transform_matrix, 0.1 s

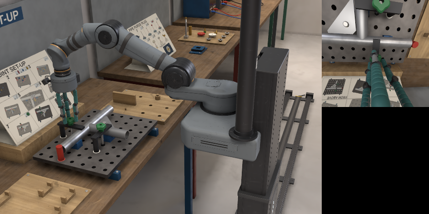R 690 70 130, 0 0 -100, -73 68 0, 38. Base. Camera -298 1267 917, 38 -81 -45, -91 -41 -4
matrix: -0.682 -0.731 -0.001 0.690 -0.731 0.682 -0.002 0.070 0.002 0.000 -1.000 0.130; gripper: 0.038
base: 0.000 0.000 0.000

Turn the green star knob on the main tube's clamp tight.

matrix: -0.702 -0.712 -0.003 0.690 -0.712 0.702 0.001 0.071 0.001 0.003 -1.000 0.130; gripper: 0.028
